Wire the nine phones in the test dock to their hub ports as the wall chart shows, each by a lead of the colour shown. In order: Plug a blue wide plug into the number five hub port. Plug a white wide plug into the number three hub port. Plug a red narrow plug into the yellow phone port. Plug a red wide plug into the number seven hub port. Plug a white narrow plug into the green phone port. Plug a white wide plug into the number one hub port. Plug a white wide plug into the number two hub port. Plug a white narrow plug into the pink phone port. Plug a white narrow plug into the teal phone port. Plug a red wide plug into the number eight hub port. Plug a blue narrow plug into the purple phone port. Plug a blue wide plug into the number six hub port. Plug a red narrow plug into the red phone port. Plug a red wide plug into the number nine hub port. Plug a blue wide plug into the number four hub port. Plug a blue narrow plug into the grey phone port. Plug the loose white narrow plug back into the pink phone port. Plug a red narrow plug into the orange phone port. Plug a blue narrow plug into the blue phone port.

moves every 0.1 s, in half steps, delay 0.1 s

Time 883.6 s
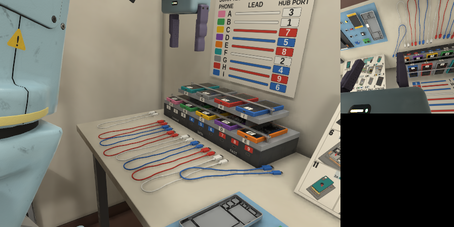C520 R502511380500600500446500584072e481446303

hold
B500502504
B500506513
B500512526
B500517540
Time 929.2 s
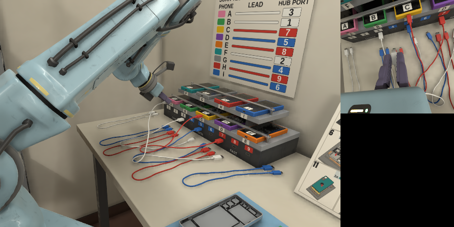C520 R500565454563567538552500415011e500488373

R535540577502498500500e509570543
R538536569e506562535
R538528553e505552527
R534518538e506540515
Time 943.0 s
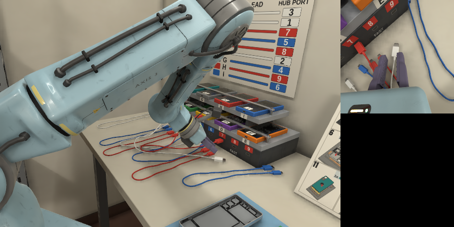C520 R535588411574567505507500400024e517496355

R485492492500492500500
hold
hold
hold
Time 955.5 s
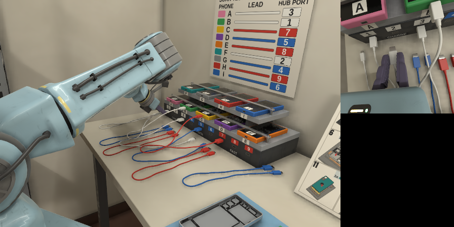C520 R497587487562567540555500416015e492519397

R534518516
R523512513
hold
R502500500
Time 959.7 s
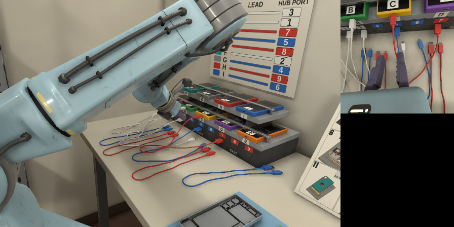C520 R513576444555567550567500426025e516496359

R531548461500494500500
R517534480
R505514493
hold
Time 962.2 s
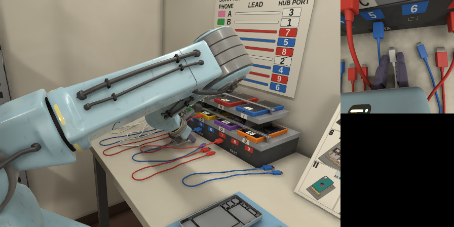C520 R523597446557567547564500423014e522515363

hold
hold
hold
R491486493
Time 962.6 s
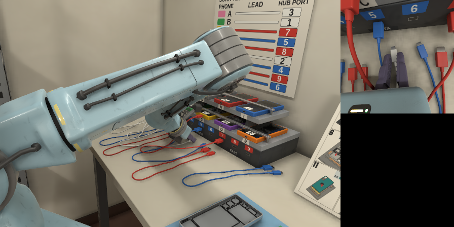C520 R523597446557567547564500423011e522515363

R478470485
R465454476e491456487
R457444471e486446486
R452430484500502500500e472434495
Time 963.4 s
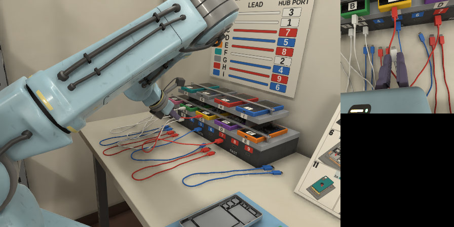C520 R506573444558567546563500422011e513494362

R433460571500506500500e442486564
R436490581500506500500e446516578
R443512586500506500500e450536583
R453526591500504500500e452550583
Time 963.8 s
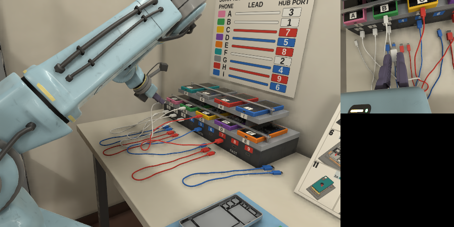C520 R493566459560567543559500419011e501491374

R467528593500504500500e457556575
R487526591500504500500e466562564
R505526589e471566555
R524522583502502500500e478566546
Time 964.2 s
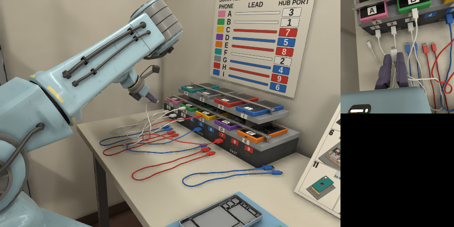C520 R487572479561568541556499417011e491502391

R535520579502504500500e479564540
R537518563e482554530
R535516546e489546521
R533512530
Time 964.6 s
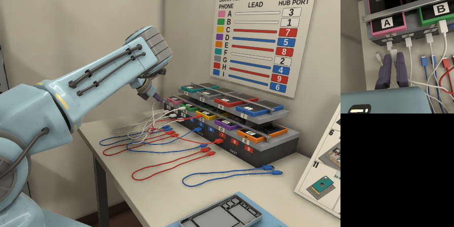C520 R493576494562568540554500416011e486516400

R530510520
R519506510
hold
R500500500
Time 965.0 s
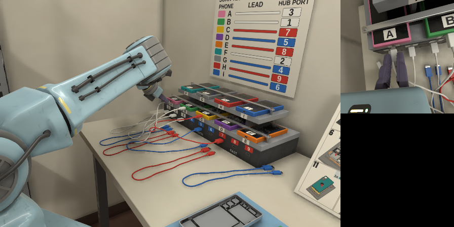C520 R498578498562568540554500416011e485521402

hold
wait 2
R502500502
hold
R503498504
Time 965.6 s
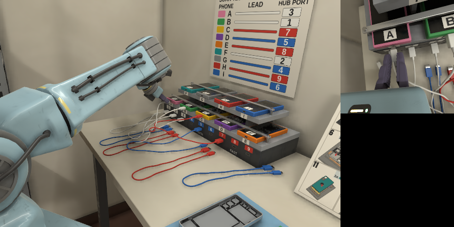C520 R498578498562567540555500416011e485521402

R505498505
R509500507500502498500
R511500507
R513500508
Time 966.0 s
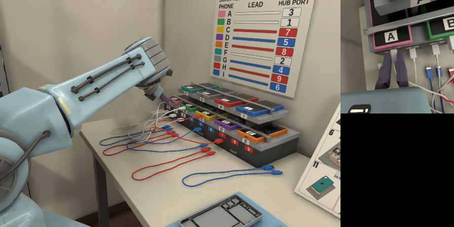C520 R499578499562567540554500416011e485522402

R517500508
R521500511
R521500511
R500500500500500500500
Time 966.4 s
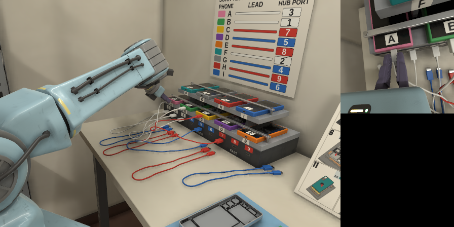C520 R500578500562568539554499416011e484523403

R502500500502500498500
R502500500
hold
hold
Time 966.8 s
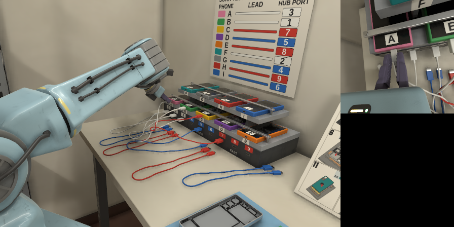C520 R500578500562567540554500416011e485523402

hold
R502500500500500500514
R502500500500500500513
hold
hold
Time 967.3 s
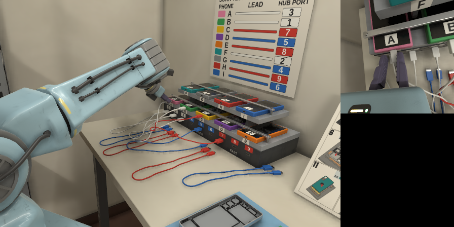C520 R500578500562567540554500416024e485523402

R498498498
R489486491
R478474485
R459484491500494500500
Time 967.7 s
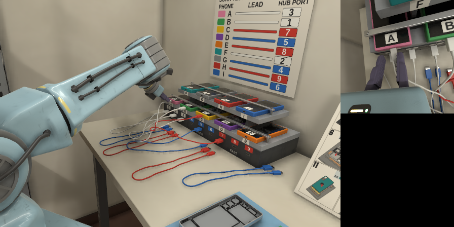C520 R499577499562567540554500416024e485521402

R443506501500486500500
R435536518500480500500
R436554529500476500500e484538518
R446554528500478500500e488542517
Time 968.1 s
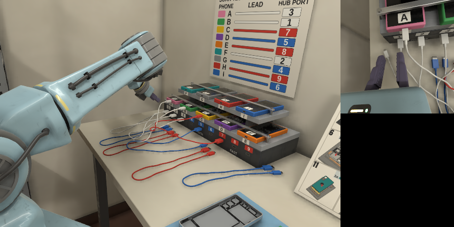C520 R487579500557567547564500423024e483519402

R464534518500486500500
R481516508500492500500
hold
hold
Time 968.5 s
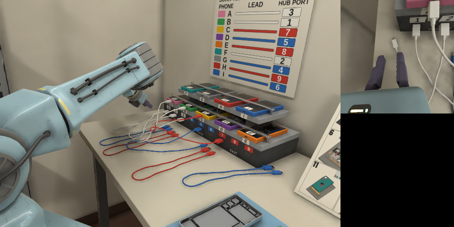C520 R480586504553567552570499429024e480525405

hold
R509510509500494500493
R520522517500488500500
R527530523500486500500
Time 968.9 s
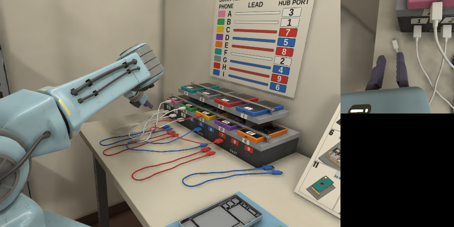C520 R481587505551567554573500431020e481526405

R525532525502484500500
R521532523
R518528516500496500500
R511522511
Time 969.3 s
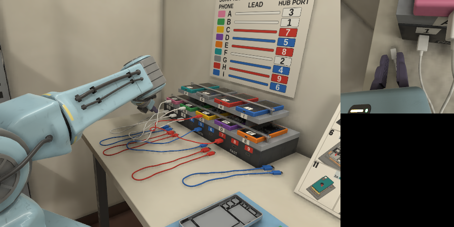C520 R486594510546567558578500438017e482533405

R507520507
hold
hold
hold
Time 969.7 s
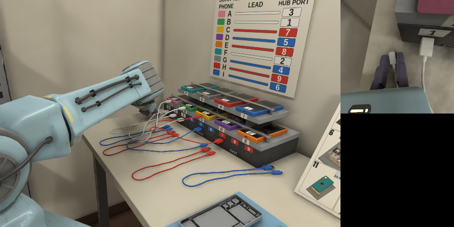C520 R487597511546567558579500438017e481537406

R500502500500500500489
hold
hold
hold
hold
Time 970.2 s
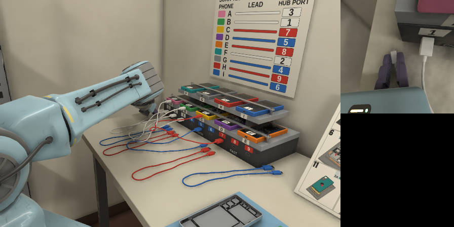C520 R487597511546567558579500438012e481537406

hold
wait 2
R498480498
R495456495
R488430486500502500500e512450487
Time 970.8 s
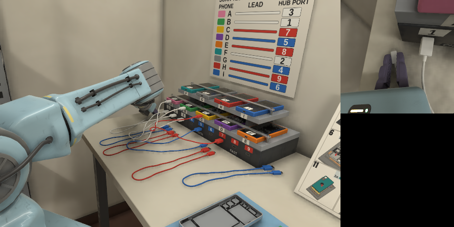C520 R487596511546567558579500438011e481536406

R481420476500504500500e514438484
R474412463500510500500e511426479
R467410452500514502500e503418478
R469410440500516502500e501412474
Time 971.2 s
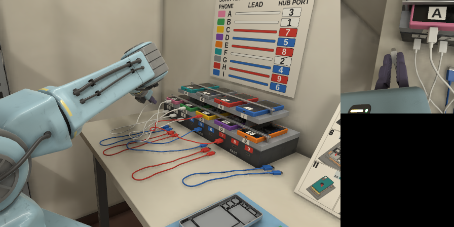C520 R483580506548567557576500435011e484523403

R480414431498518500500e502412468
R511440425498518500500e515422457
R547470425500518500500e532444453
R578488453500518500500e537478464
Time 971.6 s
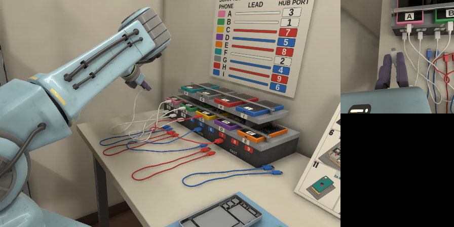C520 R480563492554567551568500427011e486504395

R592496489498518500500e528506483
R597502516498516500500e520526500
R592502525500512500500
R578504525500510500500
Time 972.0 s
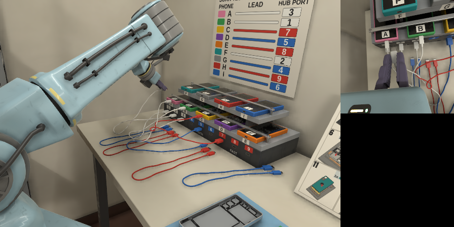C520 R498561487560567543558499419011e492504391

R558508523500506500500
R540508521
R532510516
R517506510
